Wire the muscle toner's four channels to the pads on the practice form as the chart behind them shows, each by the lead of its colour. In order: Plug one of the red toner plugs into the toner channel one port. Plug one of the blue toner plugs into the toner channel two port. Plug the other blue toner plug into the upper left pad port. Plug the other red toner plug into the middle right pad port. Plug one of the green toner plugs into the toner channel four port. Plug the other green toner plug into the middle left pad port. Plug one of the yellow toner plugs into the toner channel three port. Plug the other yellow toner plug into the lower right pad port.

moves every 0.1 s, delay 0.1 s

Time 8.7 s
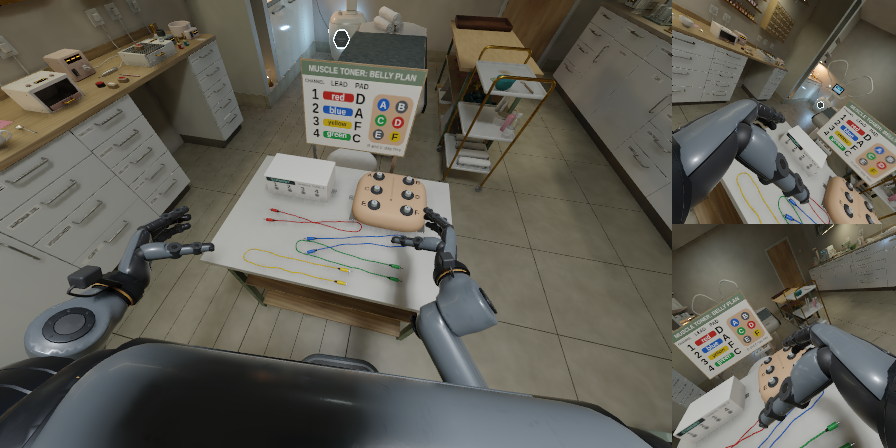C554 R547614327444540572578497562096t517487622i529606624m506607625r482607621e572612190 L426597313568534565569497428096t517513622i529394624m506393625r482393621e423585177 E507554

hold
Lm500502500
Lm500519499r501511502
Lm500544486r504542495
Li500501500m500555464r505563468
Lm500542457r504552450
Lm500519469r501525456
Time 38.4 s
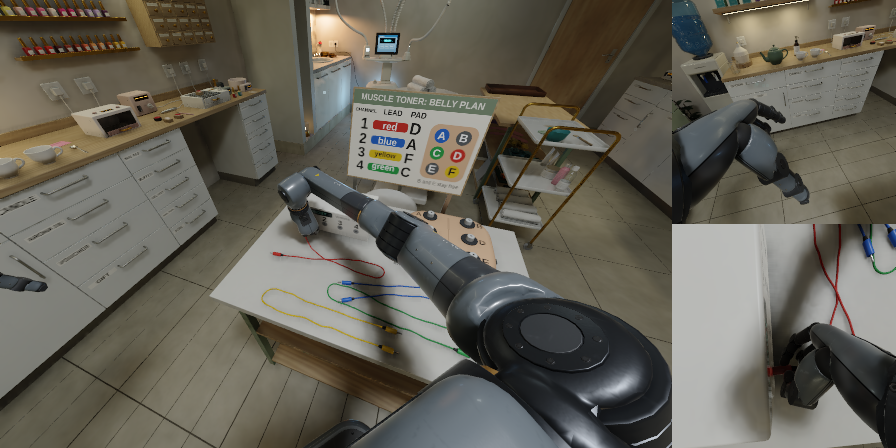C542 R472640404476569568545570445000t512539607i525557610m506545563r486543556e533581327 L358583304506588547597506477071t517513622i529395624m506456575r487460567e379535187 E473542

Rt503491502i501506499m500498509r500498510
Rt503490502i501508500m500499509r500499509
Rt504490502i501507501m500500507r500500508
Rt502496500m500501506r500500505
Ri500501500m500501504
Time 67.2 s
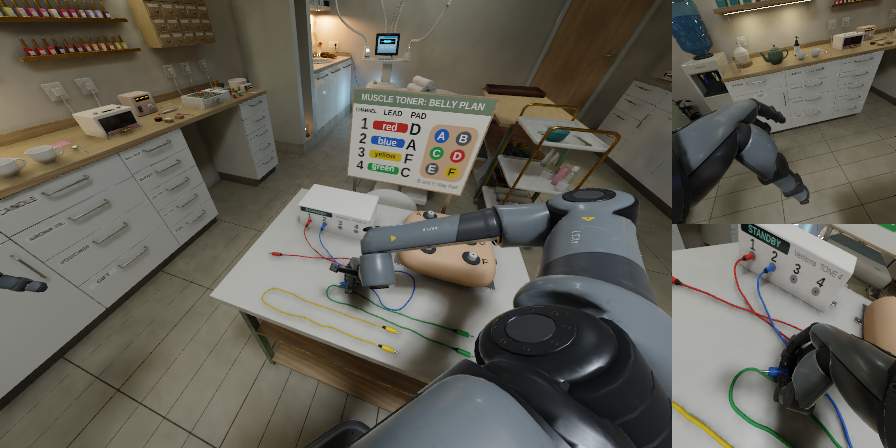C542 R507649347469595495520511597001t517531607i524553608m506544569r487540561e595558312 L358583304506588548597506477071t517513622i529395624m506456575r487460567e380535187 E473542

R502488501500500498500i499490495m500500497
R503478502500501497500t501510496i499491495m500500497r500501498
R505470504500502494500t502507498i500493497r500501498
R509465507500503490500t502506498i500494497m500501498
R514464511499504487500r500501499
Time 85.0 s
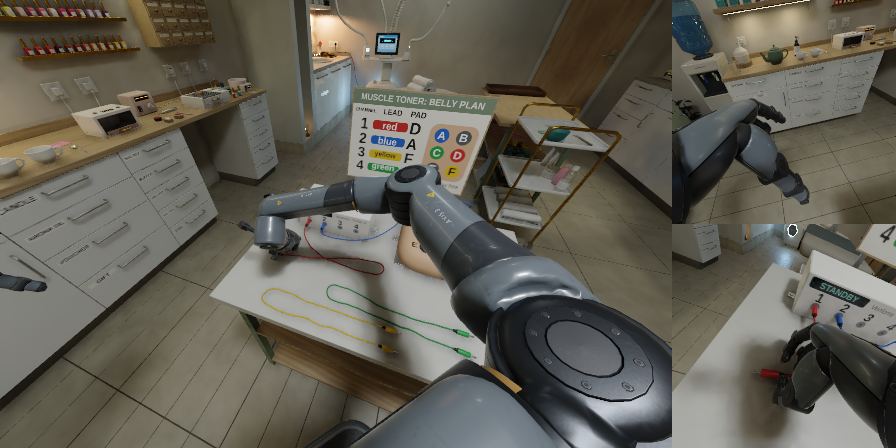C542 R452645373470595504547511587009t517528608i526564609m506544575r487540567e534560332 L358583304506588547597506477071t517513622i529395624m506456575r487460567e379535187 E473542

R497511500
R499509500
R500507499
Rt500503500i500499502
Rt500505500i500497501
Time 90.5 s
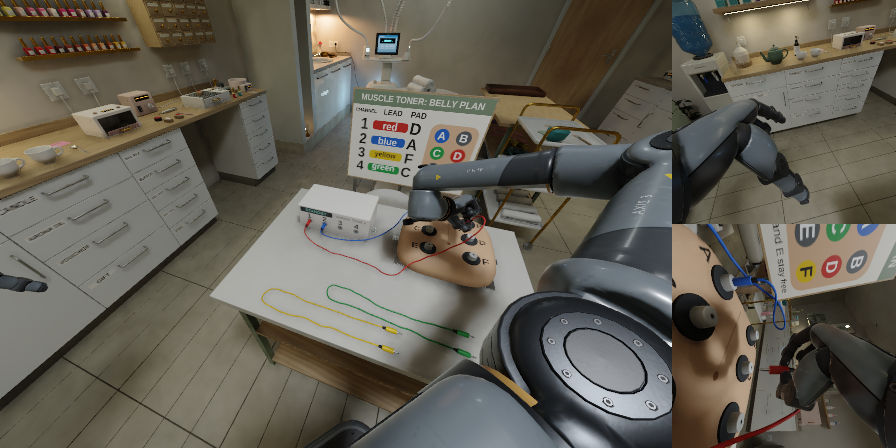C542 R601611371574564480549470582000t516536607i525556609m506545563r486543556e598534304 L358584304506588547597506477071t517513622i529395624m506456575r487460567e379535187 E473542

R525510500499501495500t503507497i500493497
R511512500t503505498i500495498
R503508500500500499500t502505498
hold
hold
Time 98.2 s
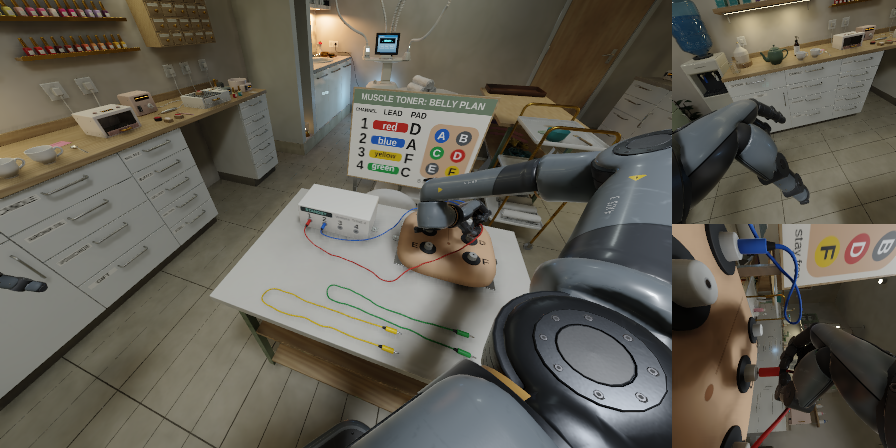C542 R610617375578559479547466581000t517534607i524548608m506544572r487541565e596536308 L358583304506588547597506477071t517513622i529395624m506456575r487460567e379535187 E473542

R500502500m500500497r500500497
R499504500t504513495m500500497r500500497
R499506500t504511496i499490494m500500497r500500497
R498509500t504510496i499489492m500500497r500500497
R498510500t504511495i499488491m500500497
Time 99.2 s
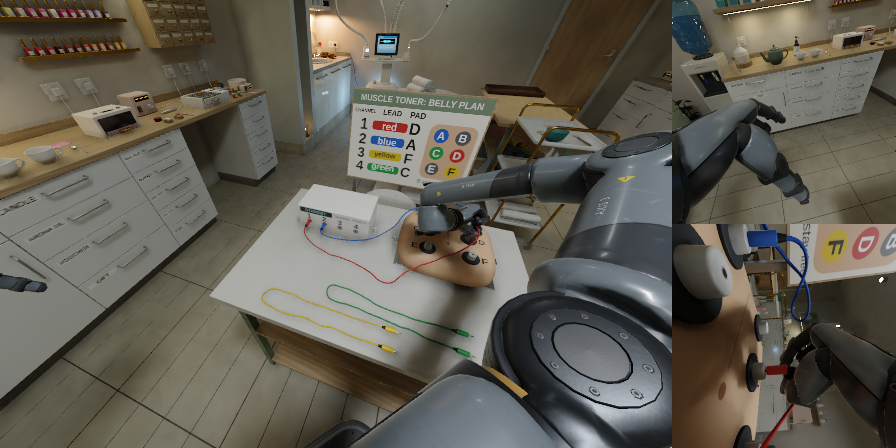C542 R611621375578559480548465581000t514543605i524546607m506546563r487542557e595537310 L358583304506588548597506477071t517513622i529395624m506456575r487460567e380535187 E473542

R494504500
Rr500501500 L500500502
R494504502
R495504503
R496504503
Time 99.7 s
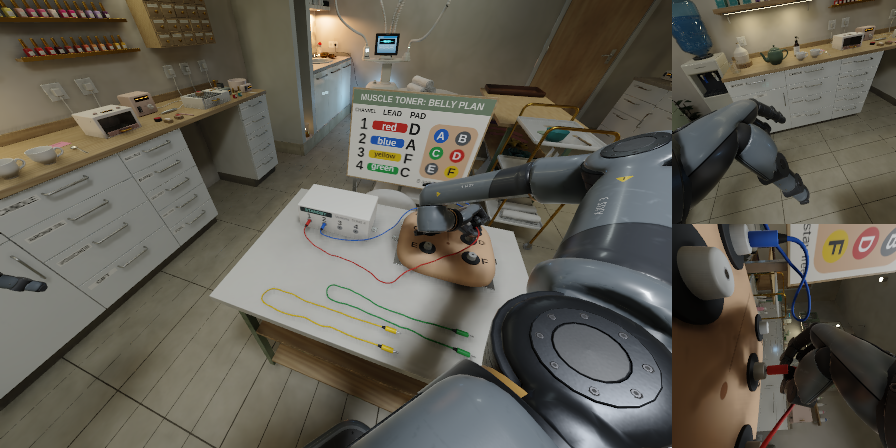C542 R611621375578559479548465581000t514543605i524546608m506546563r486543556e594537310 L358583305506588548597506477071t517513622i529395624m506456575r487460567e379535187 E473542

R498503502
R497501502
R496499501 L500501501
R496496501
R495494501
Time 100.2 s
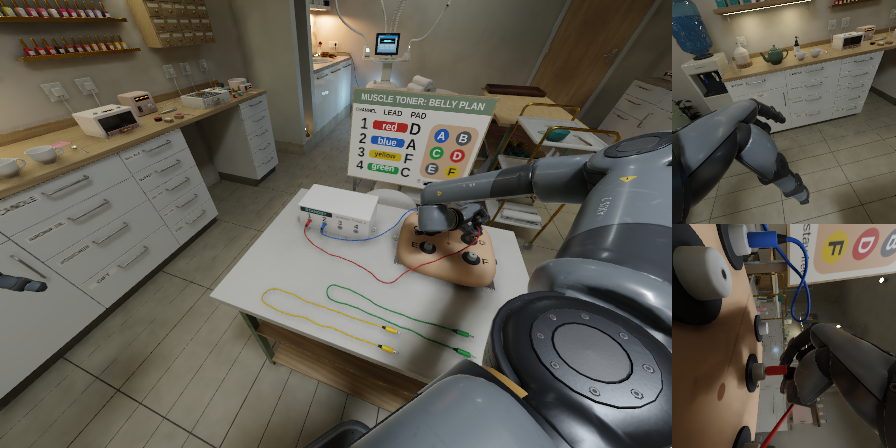C542 R611620375578559479548466581000t514543605i524546608m506546563r486543556e595537309 L358583304506588547597506477071t517513622i529395624m506456575r487460567e379535187 E473542

hold
hold
Ri499488489
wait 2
Rt505508495i499490491m500499501r500499501
Rt504499500i500501497m500499504r500498504
R495498500t502489503i501514500m500500506r500499505
R494497500t502486502i502517501m500498508r500498507
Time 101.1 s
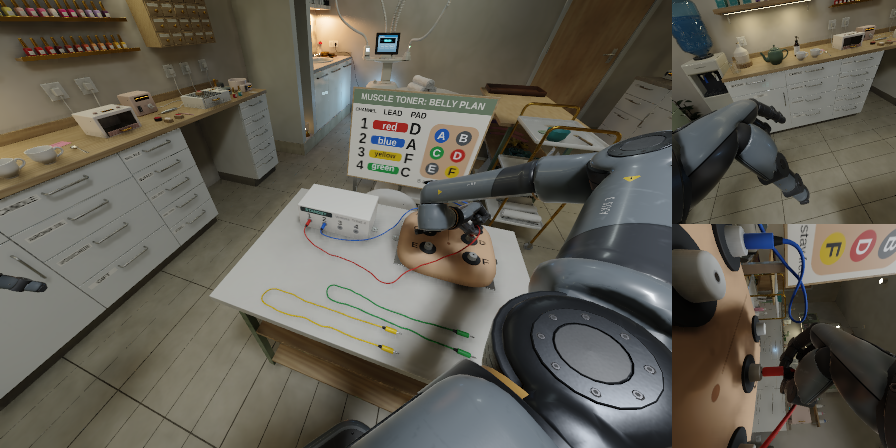C542 R611619375578559479547466581000t514543605i524547608m506545565r487542558e595537308 L358583304506588547597506477071t517513622i529395624m506456575r487460567e379534187 E473542

R494497500t502487502m500499509r500499507
R496497501t503490500m500500508
Rt502495500m500501506
Rt501500500m500501501
R500499499i500497500m500500498
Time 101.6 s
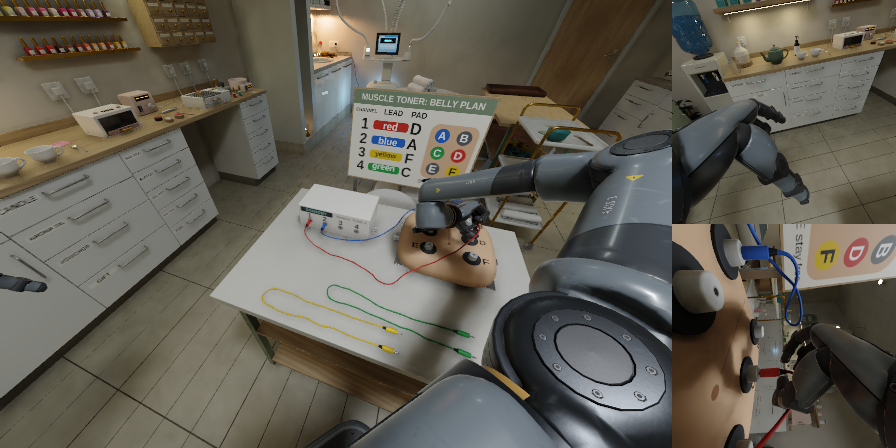C542 R609618375578559479547466581011t518526607i525564609m506544577r487540567e595536308 L358583304506588547597506477071t517513622i529395624m506456575r487460567e380535187 E473542

Rt500504500i500495500 L500500501
Rt500505500 L500500500
Ri500495500
Ri500495500
Ri499495500
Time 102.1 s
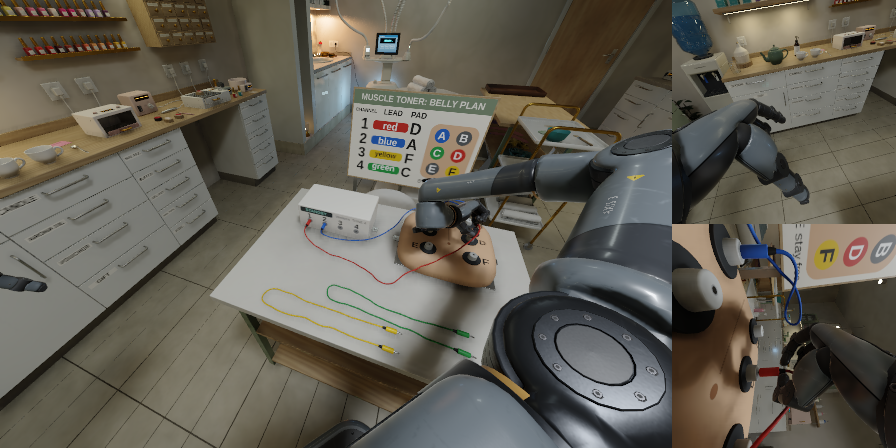C542 R609618375578559479547466581003t518532608i525559609m506544575r487540567e595536308 L358583304506588547597506477071t517513622i529395624m506456575r487460567e380535187 E473542

Rt499503500i499495500
Rt499504500i499495500
Rt500504500i500495500
Rt501503498i500497498
Rt501510495i499491494m500500497r500500498
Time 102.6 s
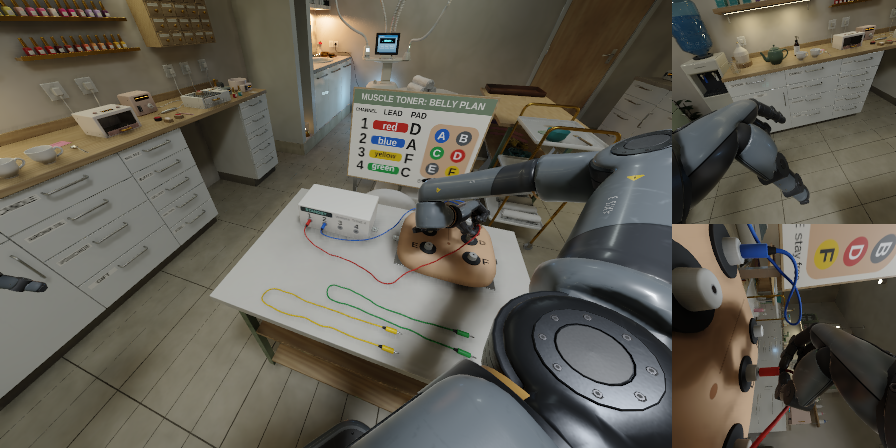C542 R609618375578559479547466581000t517534608i524552610m506544575r487540567e595536308 L358583304506588547597506477071t517513622i529395624m506456575r487460567e380535187 E473542

Rt502515492i499486490r500500497
R500501500t503516492i499485490m500500497
R499503500m500500497r500500497
R499506499m500500497r500500497
R499509499m500500497
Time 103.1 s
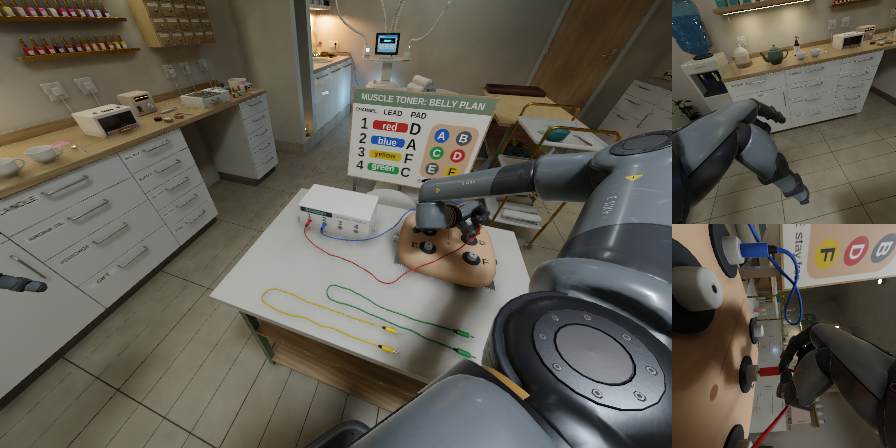C542 R609618375578559480547465581000t516537606i524551609m506544571r487541564e595537309 L358583304506588547597506477071t517513622i529395624m506456575r487460567e380535187 E473542

R500511500t504513494m500500497r500500497
R501510499
R502510498m500500497r500500497
R501510498
R499509497m500500497r500501498
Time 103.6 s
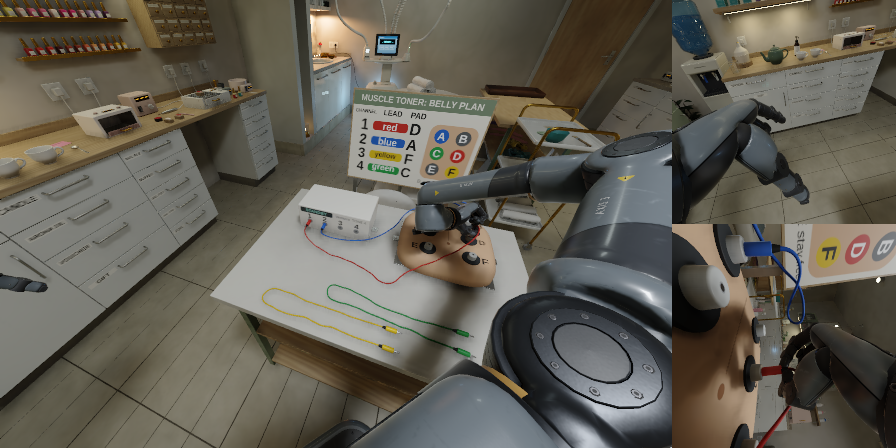C542 R610619375578559480547464580000t515539605i524551608m506544567r487541559e595537310 L358584304506588548597506477071t517513622i529395624m506456575r487460567e380535188 E473542

R497509498
R496509499
R497509501m500501499r500501499
R498509502
R499509502
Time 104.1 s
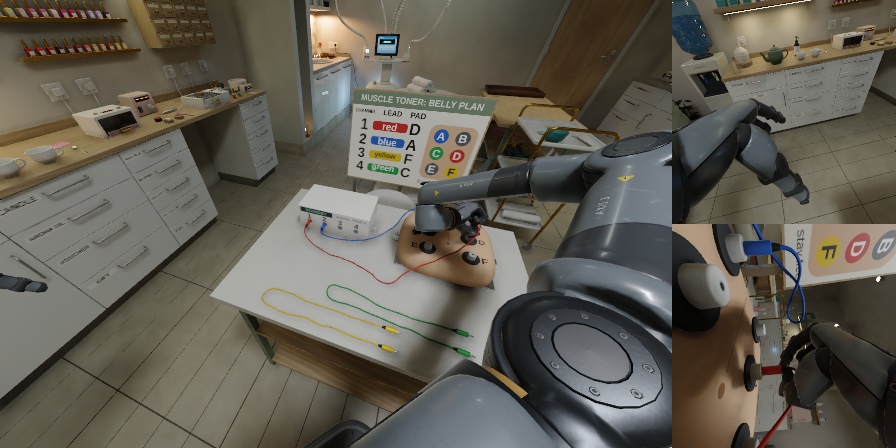C542 R609619375578559480548464580000t514540606i524551608m506544564r487542557e595537310 L358584304506588548597506477071t517513622i529395624m506456575r487460567e380535188 E473542

R500509502
R498506501 L500500502
R496503500
R496501499t506510494r500501500
R496499499t505510494i499488493 L500500502
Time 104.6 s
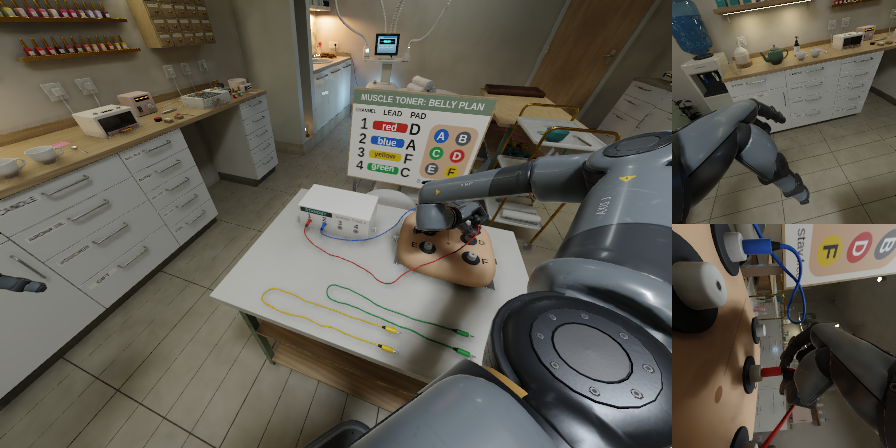C542 R610619375578559480548465580000t514542605i524548606m506545563r486542557e595537310 L358583304506588548597506477071t517513622i529395624m506456575r487460567e380534187 E473542

R496498499t505511494i499487492
hold
Rt505511495
Ri499487491
hold
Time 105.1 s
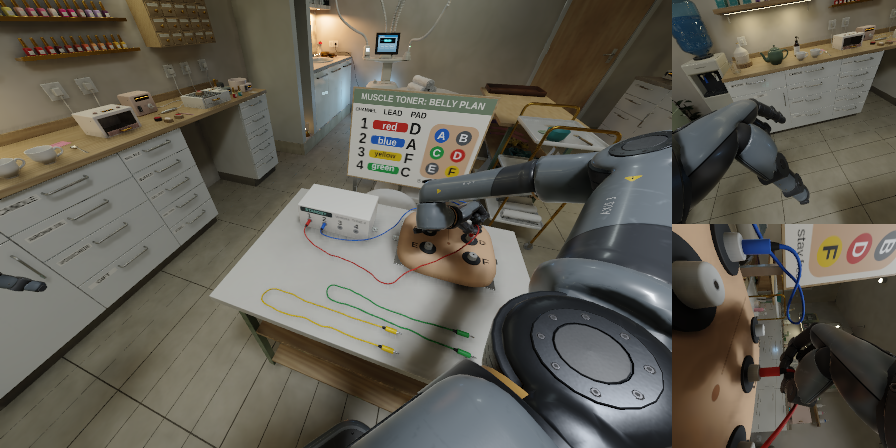C542 R610618375578559479548465581000t514544605i524547607m506545563r486543557e595537308 L358583304506588547597506477071t517513622i529395624m506456575r487460567e379535187 E473542

Rt506511494
Rt506509495i499489491
R496499500t505506497i499491493
R496498500t505505498i499492494
Rt505500499i500498497m500499502r500499502
Rt503492501i501509500m500498507r500497506
R497498499t502486503i502516501m500500508r500499506
Rt502484503i502515501m500501507r500498507
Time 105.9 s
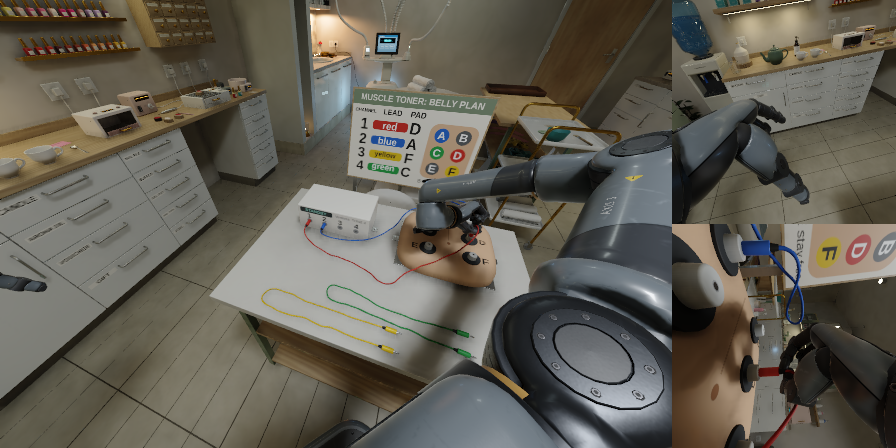C542 R609618375578559479547466581000t514541606i524551607m506543568r487541560e595537308 L358583304506588547597506477071t517513622i529395624m506456575r487460567e379535187 E473542

Rt503485502m500500506r500499505 L500501500
R499500501t503491499
Rt503495499
Rt501501499
Rt499503500
Rt499504500
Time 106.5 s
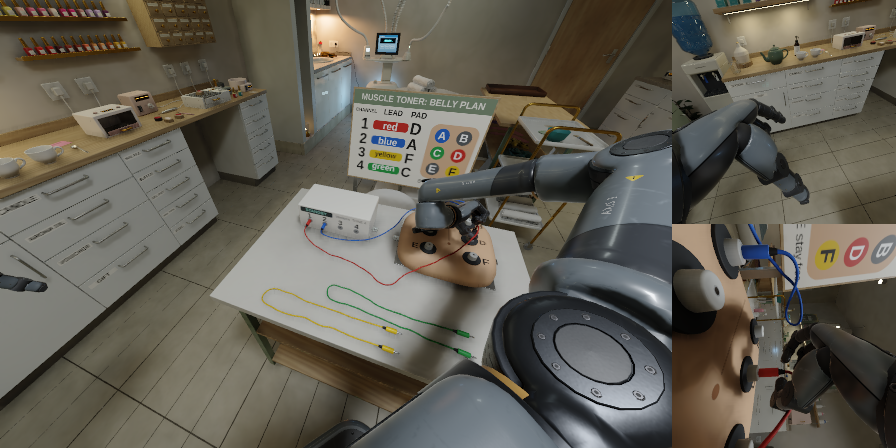C542 R609618375578559479547466581012t519525608i526564608m506543575r487540566e595537308 L358583304506588547597506477071t517513622i529395624m506456575r487460567e379535187 E473542

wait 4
R500500499
hold
hold
hold
R496496501500499502500t499500500
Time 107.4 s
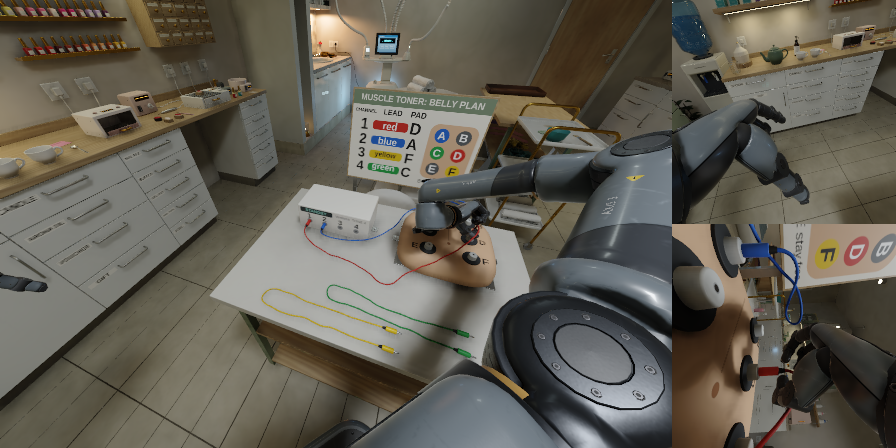C542 R609618374578559479547466581009t518528608i526564608m506543575r487540566e596537308 L358583304506588547597506477071t517513622i529395624m506456575r487460567e380535187 E473542

R489491503501499504500
R478485504503498508500
R469481505504497512500t500499500
R463480505504495515500
R462482505504495517500
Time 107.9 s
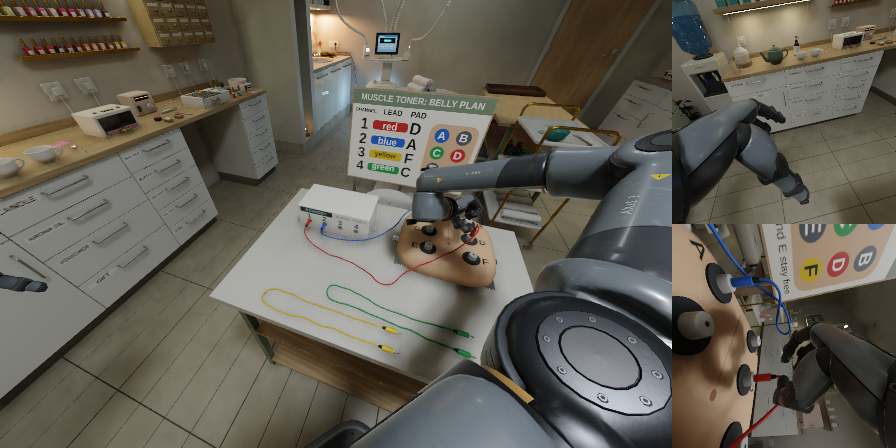C542 R600612376572568484548468582009t517529608i526564608m506543575r487540566e597534305 L358584304506588547597506477071t517513622i529395624m506456575r487460567e379535187 E473542

R462484504505495518500
R462485504505496518500
R463485504505496517500
R463485504505495517500
R462485504505495518500
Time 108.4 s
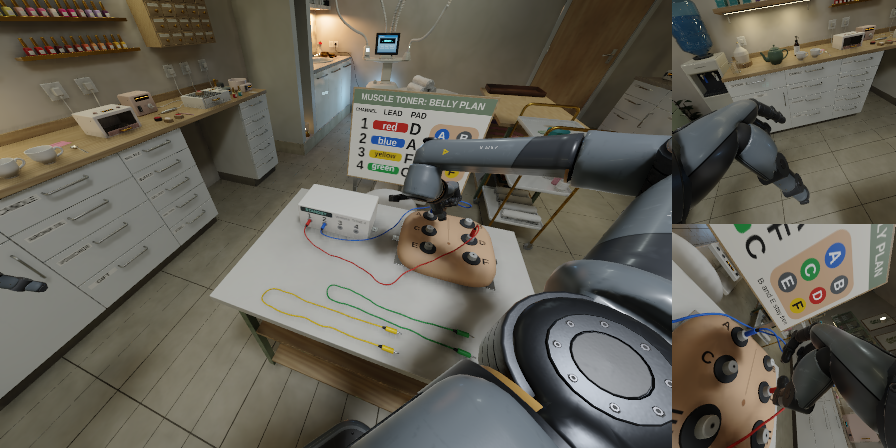C542 R579604379548588497550476584009t517528608i526564608m506543575r487540566e601531300 L358584304506588547597506477071t517513622i529395624m506456575r487460567e379535187 E473542

R464486504505495518500
R464486504505495517500
R463486504505496517500
R463486504505495518500
R463487504505495518500
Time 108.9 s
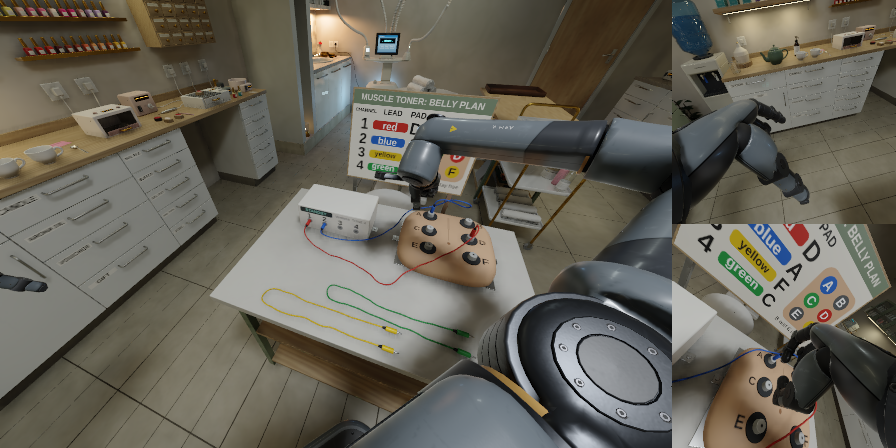C542 R558597382518598509548484586009t517528608i526564608m506543575r487540566e602530297 L358583304506588547597506477071t517513622i529395624m506456575r487460567e379535187 E473542

R464487504505495518500
R464487505505495517500
R464487505505495518500
R463487504505495518500
R464487504505496517500
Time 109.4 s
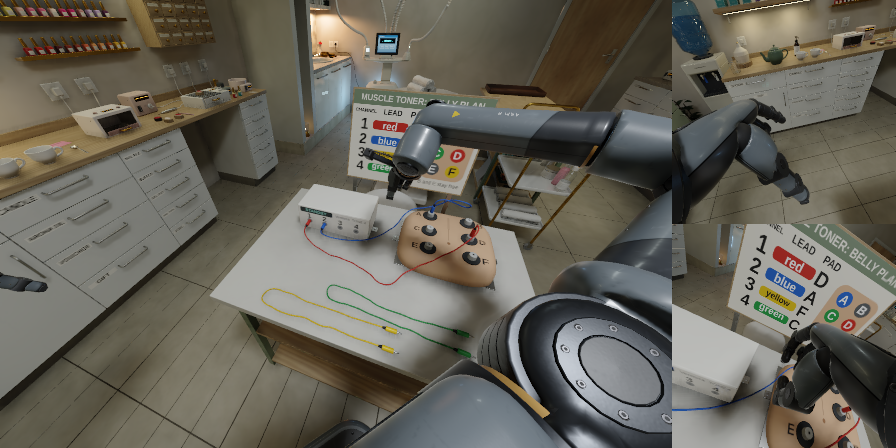C542 R537590384484597518544490589009t517528608i526564608m506543575r487540566e602530297 L358584304506588547597506477071t517513622i529395624m506456575r487460567e379535187 E473542

R467489504505496516500
R475492503504496513500
R483495502502497509500
R492497501
hold
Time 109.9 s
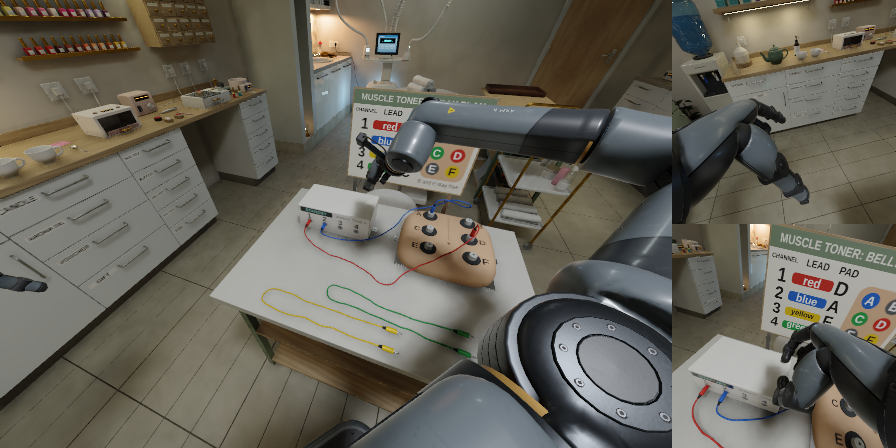C542 R521584386459589523539494592009t517528608i526564608m506543575r487540566e601529298 L358584304506588547597506477071t517513622i529395624m506456575r487460567e380535187 E473542

hold
hold
B500500497
B500500490
R500500500 B500500478
R501500500 B500500465
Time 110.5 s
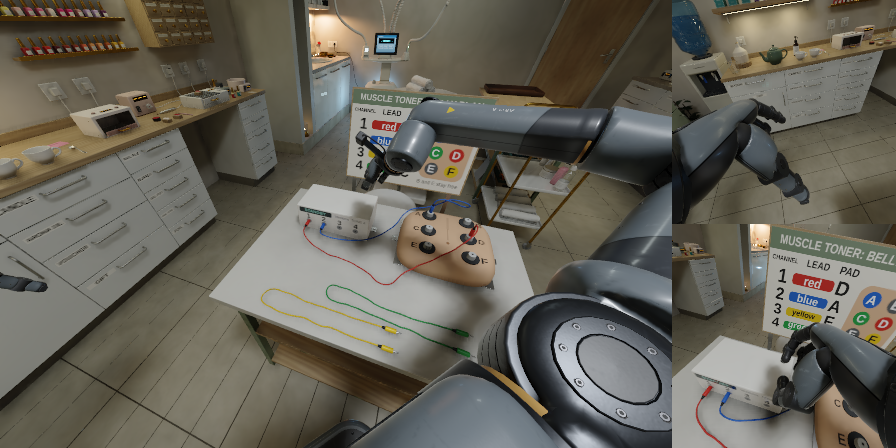C542 R520584386459588523539495592009t517528608i526564608m506543575r487540566e601529299 L358584304506588547597506477071t517513622i529395624m506456575r487460567e380535187 E473542

R502500500 L501499501 B500500455
L502499502 B500500446
R502500500 B500500438
B500500431
B500500426
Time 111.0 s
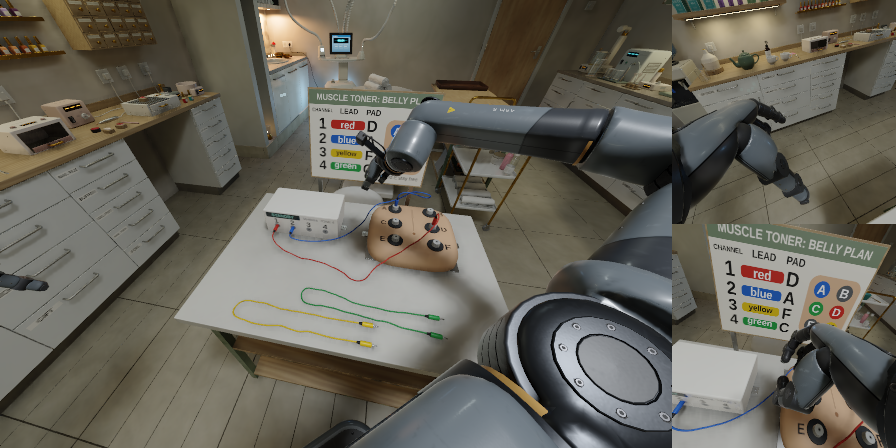C542 R520584386459588523539495592009t517528608i526564608m506543575r487540566e601529298 L358583305506588547597506477071t517513622i529395624m506456575r487460567e379535187 E473542

B500500421
L501500500 B500500419
R501500499 B500500419
B500500421
L500500500 B500500424
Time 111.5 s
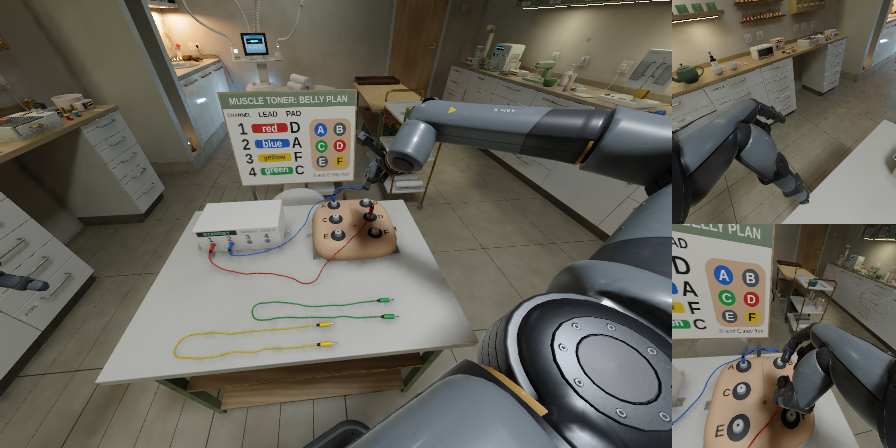C542 R521584386458588523539495592009t517528608i526564608m506543575r487540566e601529298 L359584305506588547597506477071t517513622i529395624m506456575r487460567e379535187 E473542

B500500428
R499500500 B500500434
B500500441
L499499499 B500500451
B500500462
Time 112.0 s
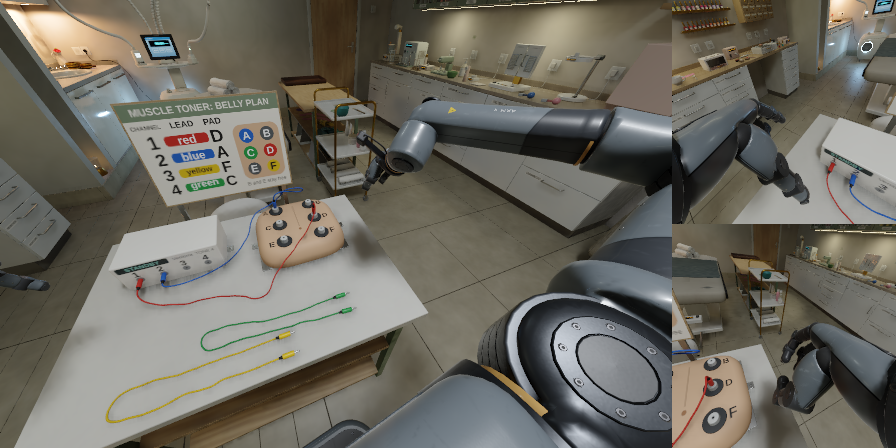C542 R521584386458588523539495592009t517528608i526564608m506543575r487540566e601529298 L358584305506588547597506477071t517513622i529395624m506456575r487460567e379535187 E473542

R499499500 L499500498 B500500473
R498499500 B500500484
R497500500 L499501498
R498500500
hold
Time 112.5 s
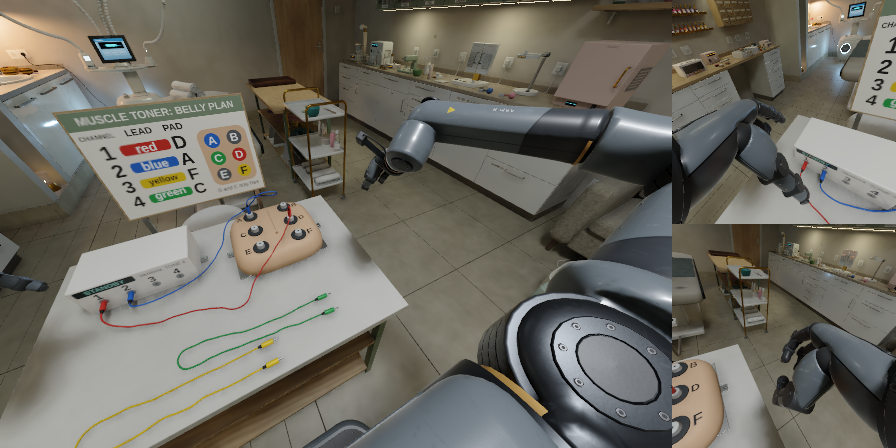C542 R520584386458588523539495592009t517528608i526564608m506543575r487540566e600529298 L358583304506588547597506477071t517513622i529395624m506456575r487460567e379535187 E473542

hold
hold
hold
E504500
E524500
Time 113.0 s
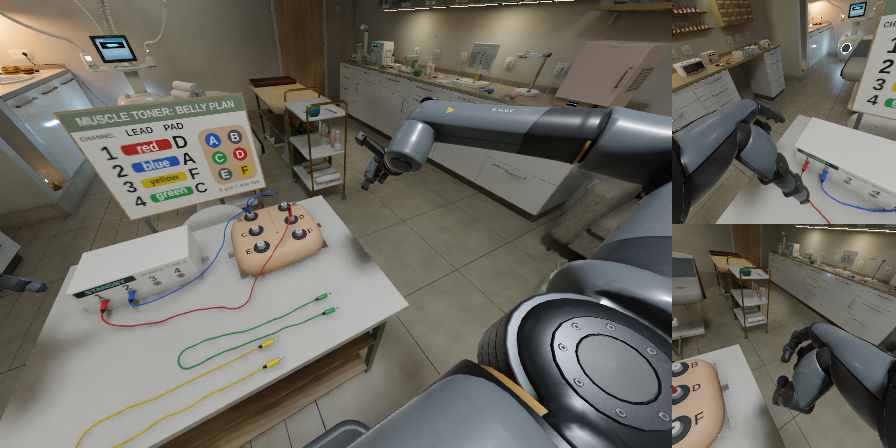C542 R520584386459588523539495592009t517528608i526564608m506543575r487540566e601529299 L358584304506588547597506477071t517513622i529395624m506456575r487460567e379535187 E473542

E556500
E587500
E605500
E602500
E579500
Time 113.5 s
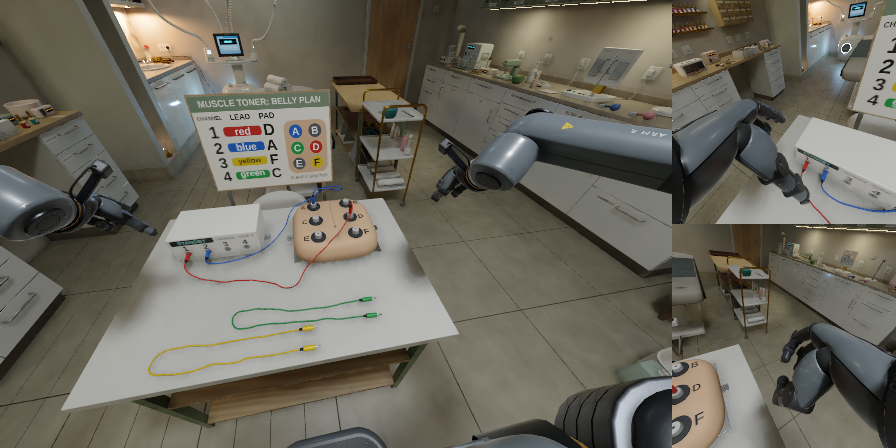C542 R575584369469588536569495572009t517528608i526564608m506543575r487540566e619529258 L394584349522588542583506444071t517513622i529395624m506456575r487460567e373535231 E494542

hold
hold
hold
hold
hold
hold
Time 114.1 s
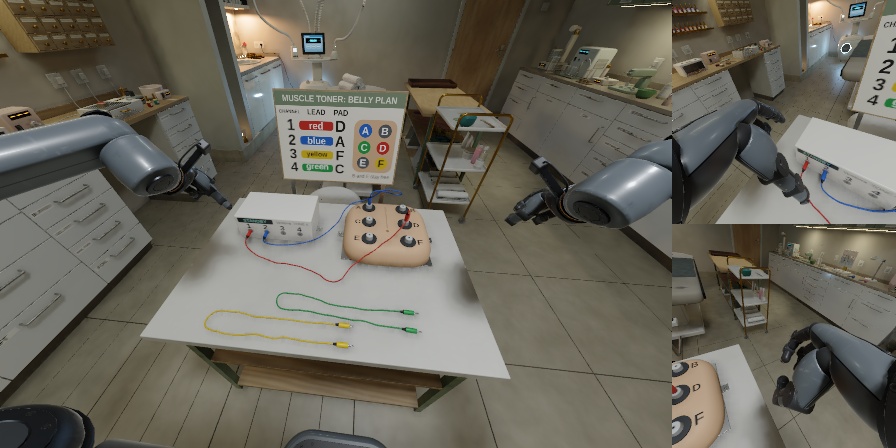C542 R603584349478588542583495556009t517528608i526564608m506543575r487540566e623529232 L423584368531588536569506428071t517513622i529395624m506456575r487460567e377535258 E506542

hold
L506501498500501500500t500495501i499510501
L514503494499502500500t500490502i499515501
L527507490499503501500t500490501i499515497
L538509486498504501500t500489500i499513490
L546511483498505501500t500489494i499513485
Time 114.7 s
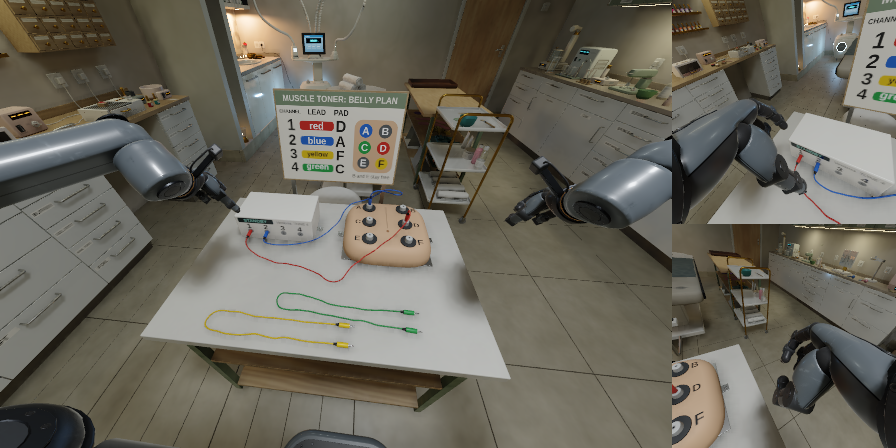C542 R603584349478588542583495556009t517528608i526564608m506543575r487540566e623529232 L431586365532588534566505425052t517503624i527412623m506456575r487460567e377536260 E506542

L549512482498505501500t500487488i499511488
L551513481497505501500t500488485i499510494
L550512481497505501500t500489489i499510499
L551512481497506501500t500489495i499511500
L551512481497506501500t500490499i499505500
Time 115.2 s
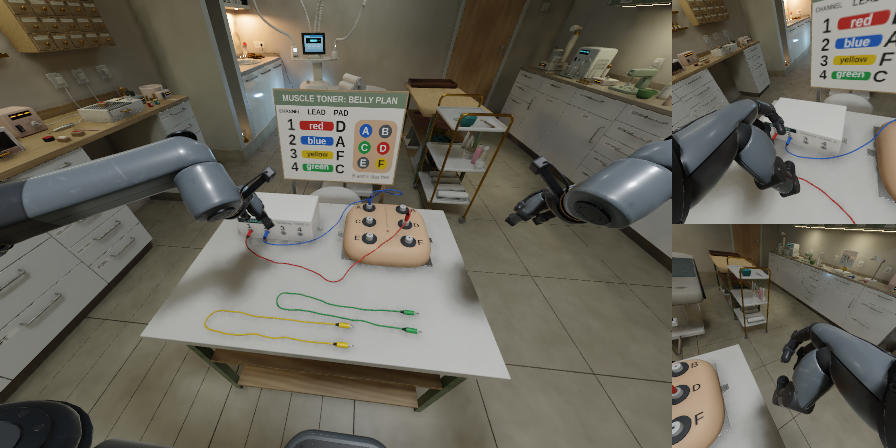C542 R603584349478588542583495556009t517528608i526564608m506543575r487540566e623529232 L457592355533590527559503419024t517484609i526430609m506456575r487460567e379547273 E506542

L551513480497506501500t500489499i500504499
L550513481498505501500t501497499i500505498m500500499r500500499
L551513480498505501500t500504500i500502500m500501500r500500499
L551512480497506501500t500501500r500500499
L551512481497506501500t499497500r500500501
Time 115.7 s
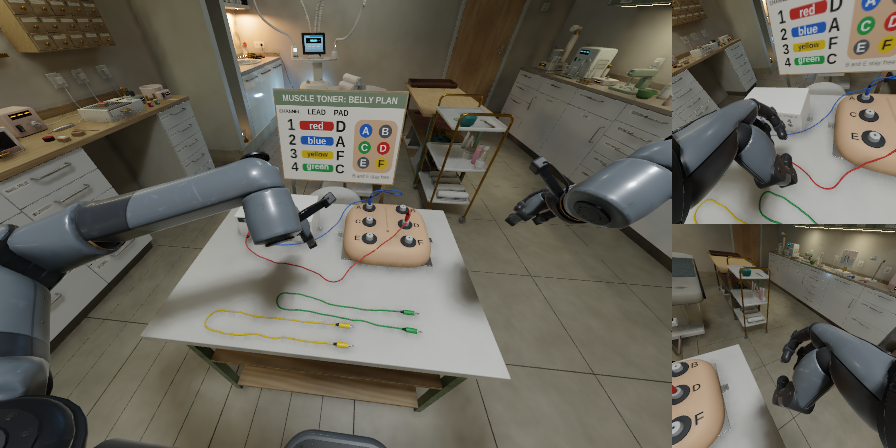C542 R603584349478588542583495556009t517528608i526564608m506543575r487540566e623529232 L484599344533592520550500414013t518477608i525437608m506456575r487460566e392559292 E506542

L550512481497506500500t500495500i500499500r500500501
L550512481498506500500t500497499i500503499m500499500r500500501
L550512481498505501500t500498500i500499500
L552513480497505501500i500499500e549505522
L551513480497506501500e549499518
